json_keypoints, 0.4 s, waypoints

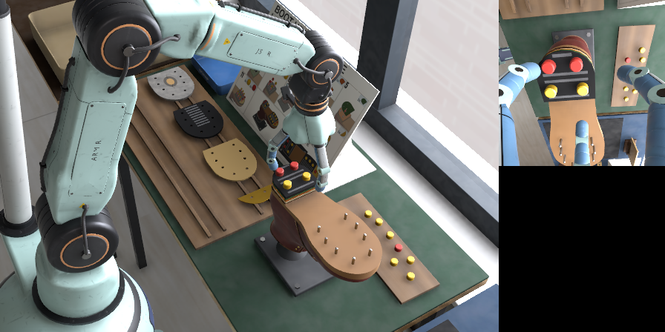R 407 -41 1053, 1 0 -100, 82 -57 0, 97, tips 0 -60 149, 46 26 150, -48 28 150. Base. Camera -129 -738 1947, 35 60 -72, 86 -50 1
{"arm": {"points": [406.8, -41.4, 1172.9, 359.6, -8.1, 1052.6, 455.3, -74.7, 1053.2], "thumb": [0.0, -60.3, 149.3], "index": [46.3, 26.5, 149.7], "middle": [-47.8, 27.8, 149.9]}, "base": [0.0, 0.0, 0.000]}

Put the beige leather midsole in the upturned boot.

{"arm": {"points": [402.0, 26.3, 1189.0, 332.5, 58.9, 1069.0, 471.6, -6.5, 1069.1], "thumb": [0.0, -75.7, 146.7], "index": [65.0, 37.1, 147.0], "middle": [-64.9, 37.1, 146.9]}, "base": [-0.1, 0.0, 0.000]}
